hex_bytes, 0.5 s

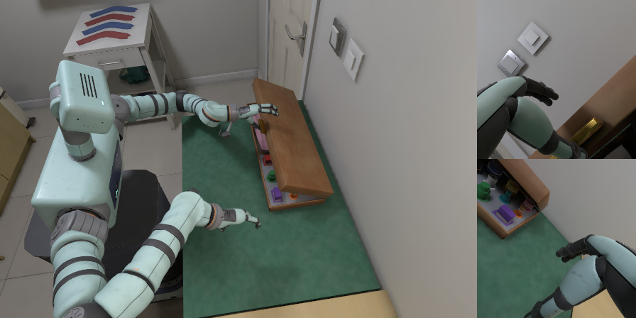R -47 731 310, 9 100 1, 99 -9 13, 81, tips 13 -11 103, 18 88 105, 3 90 105. L 57 705 699, 70 71 9, -70 70 -9, 75, tips 13 4 104, 18 -83 105, 4 -83 105. Base. Camera 883, -5 80 60, 100 7 0

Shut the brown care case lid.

80080080080080080000080080080080080080080080080080097088580080080013D8007F4802800800800800800800800800800
